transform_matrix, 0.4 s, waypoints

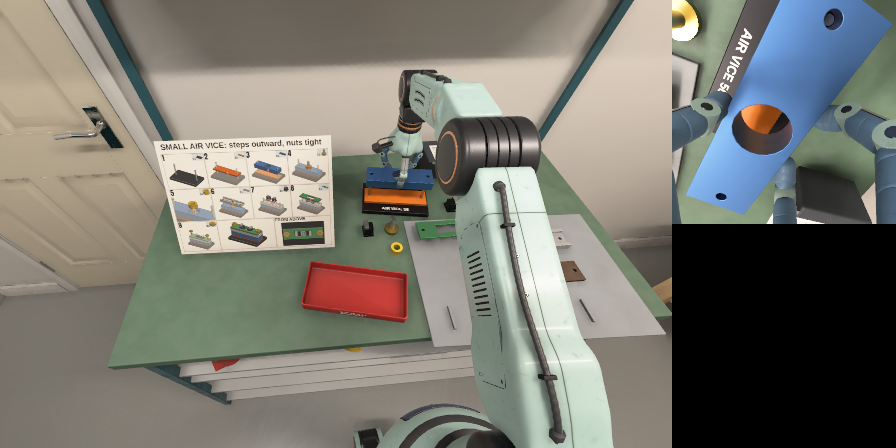R 679 -37 111, 1 0 -100, 99 -16 1, 58, tips 0 -50 147, 26 17 145, -26 16 145. Base. Head -5 52. Camera 44 203 700, 61 -5 -79, -9 -100 0
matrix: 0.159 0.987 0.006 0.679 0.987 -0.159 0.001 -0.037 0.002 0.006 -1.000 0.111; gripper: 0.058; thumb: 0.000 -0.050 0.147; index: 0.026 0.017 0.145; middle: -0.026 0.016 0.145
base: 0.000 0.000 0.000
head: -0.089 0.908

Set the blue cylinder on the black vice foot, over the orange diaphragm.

matrix: 0.158 0.987 0.005 0.679 0.987 -0.158 0.001 -0.037 0.002 0.005 -1.000 0.067; gripper: 0.043; thumb: 0.000 -0.028 0.143; index: 0.024 0.003 0.142; middle: -0.024 0.003 0.142
